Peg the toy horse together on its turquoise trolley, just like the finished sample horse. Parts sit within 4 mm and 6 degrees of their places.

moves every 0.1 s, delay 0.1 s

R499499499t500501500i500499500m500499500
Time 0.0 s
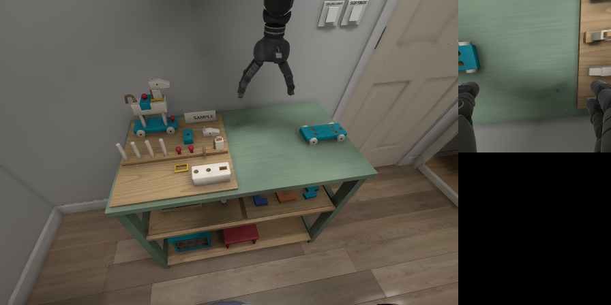C546 R534591421500600500400500499152t500408677i515590678m485590678e612477348

R497500498500498500500t500509500i500491500m500491500
R493501496500495500500t500512500i500488500m500488500
R485502492500491500500t500511499i500489499m500489499
R478504490500486500500t500508499i500490499m500490499
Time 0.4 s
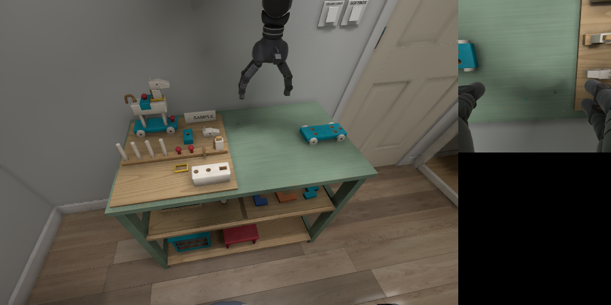C546 R532592420499600500400499494139t500418677i515580679m485580679e612477348

R474506488500483500500t500507500i500489500m500489500
R473507488500482500500t500506500i500488500m500488500e483498506
R473507487500482500500t500506500i500488500m500488500
R473506487500482500500t500507500i500488500m500488500
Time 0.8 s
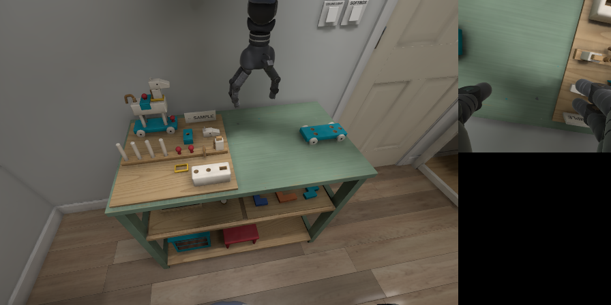C546 R522595415500600500405500469116t500427677i515566678m485566678e606476350

R472507487500482500500t500508500i500488500m500488500
R473507488500482500500t500508500i500488500m500488500
R473507488500482501500t500509500i500488500m500488500
R473506488500482501500t500509500i500488500m500488500e483499505
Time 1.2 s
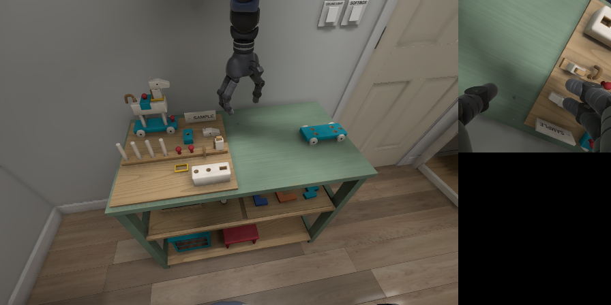C546 R511598410500600500417500445093t500437677i515552678m485552678e598475353

R473506487500482500500t500510500i500488500m500488500
R472506487501482500500t500510500i500488500m500488500
R473507487500482500500t500510500i500488500m500488500
R473507487500482501500t500512500i500488500m500488500
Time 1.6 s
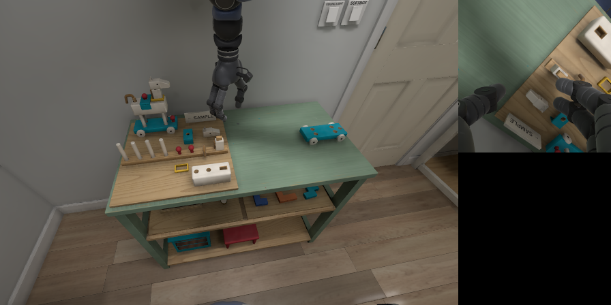C546 R501601406500600500432500427070t500447677i515539678m485539678e589474355

R473507487500482501500t500512500i500494500m500494500e479500505
R473507488500482500500t500512500i500495500m500495500
R472507487500482500500t500512500i500496500m500496500
R473507487500482500500i500499500m500499500
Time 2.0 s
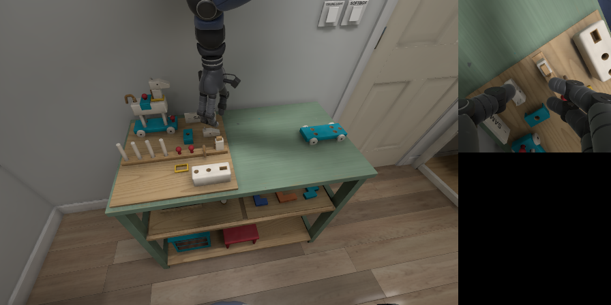C546 R490605401500600500454500411045t500461677i515529678m485529678e580473356

R473507488500482500500t500508498i500492498m500492498
R473507488500482501500t500504500i500499500m500499500
R473507487500482501500t500507498i500495499m500495499e477500502
R473507487500482500500t500515495i500490497m500490497
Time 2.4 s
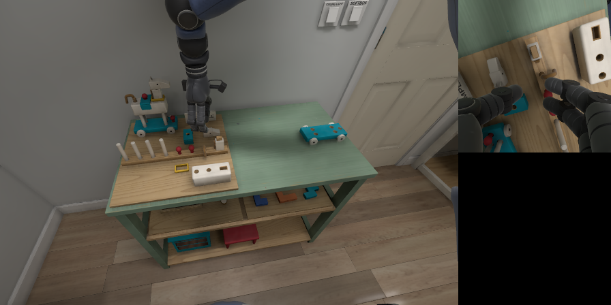C546 R477609396500600500482500402029t500472676i515524677m485524677e570474358

R472506487500482500500t500500501i500502501m500502501
R473507488500482500500
R478506490500485501500i500507502m500507502
R485504492500490501500
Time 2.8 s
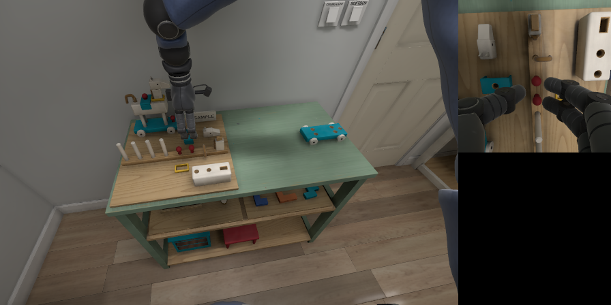C546 R466612391501600500509500400027t500474676i515524678m485524678e559473358

R492501495500494500500
hold
hold
R499499499
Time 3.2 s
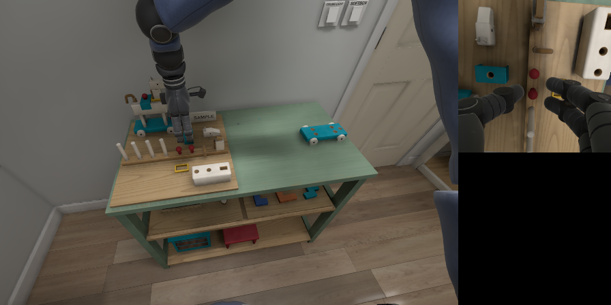C546 R463613389500600500516500401030t500473677i515525678m485525678e555473358

hold
hold
R498498499
hold
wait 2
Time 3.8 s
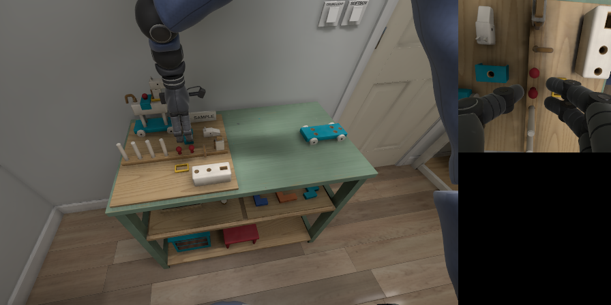C546 R463613389500600500516500401030t500473677i515525678m485525678e555473358

R499502499
R499506499
R500513499
R500519499501500500500e497511507
R500523499e496514509
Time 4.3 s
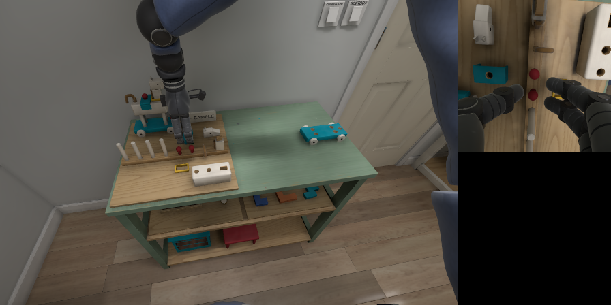C546 R463616389500600500516500401030t500473677i515525678m485525678e554475360

R500524500e496516510
R500522500e497516509
R499518499e497514508
R499513498e498511506
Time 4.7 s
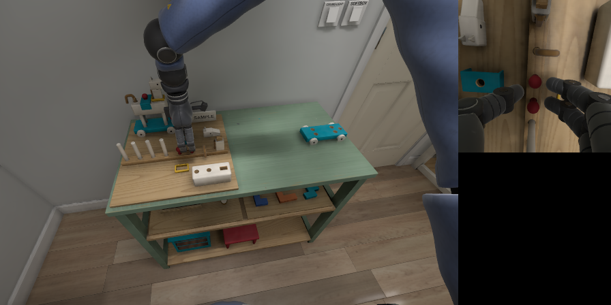C546 R463626390500600500516500401030t500473677i515525678m485525678e553481363

R499508499e498507504
hold
R499500499
Rt500505500i500496500m500496500
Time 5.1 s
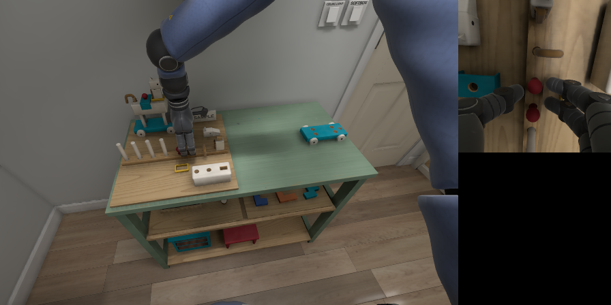C546 R463630390500600500516500401030t500473677i515525678m485525678e552483364

Rt500506500i500495500m500495500
Rt500506500i500495500m500495500
Rt500506500i500495500m500495500
Rt500506500i500495500m500495500
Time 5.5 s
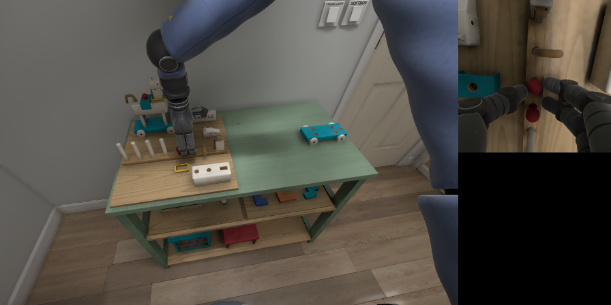C546 R463630389500600500516500401020t500478677i515521678m485521678e552483364

Rt500506500i500495500m500495500
Rt500500499i500500499m500495500
Rt500499499i500500499m500495500
Rm500495500
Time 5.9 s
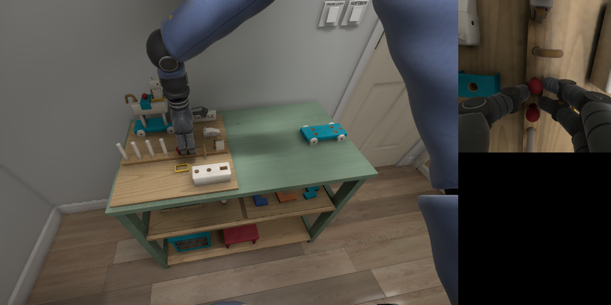C546 R463630390500600500516500401013t500482677i515520679m485516678e552483364

Rm500495500
Rm500495500
Rt500502499m500499499
Rt500504499i500497499m500499499
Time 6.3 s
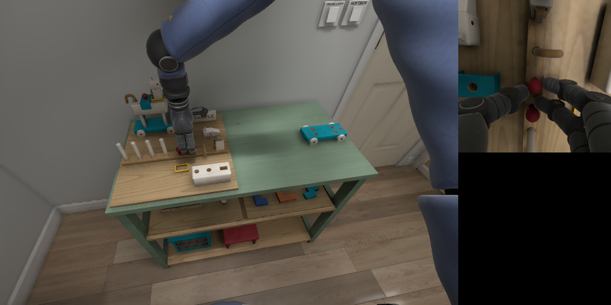C546 R463630389500600500516500401012t500480677i515520678m485509678e552483364

Rt500503499
R499498499
R499494499
R500488499
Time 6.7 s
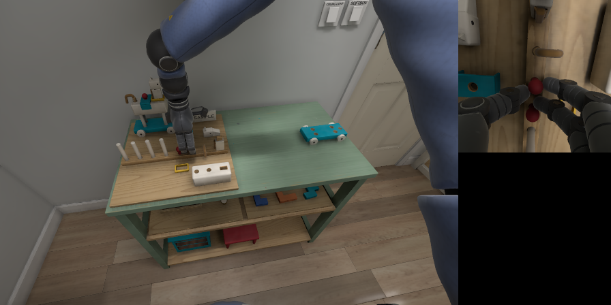C546 R463630389500600500516500401010t500482676i515520678m485509677e552483364

R501477499
R504468498
R517465493e522478487
R532470490e534477486
